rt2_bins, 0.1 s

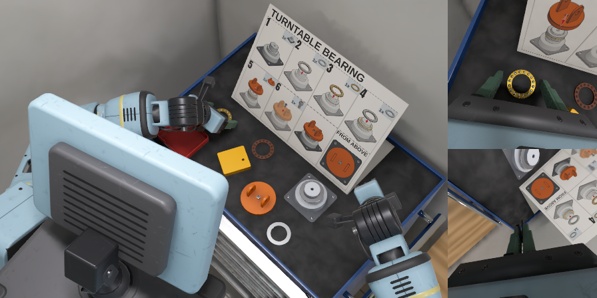R 478 -316 196, 56 10 -82, 46 78 41, 5. L 571 152 16, 57 -11 -82, -18 -98 0, 78. Base. Camera -36 -322 1332, 35 28 -89, 53 -85 -6

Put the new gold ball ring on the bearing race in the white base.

0 128 128 128 128 128 128 254 128 128 128 128 128 128 136 128 128 128
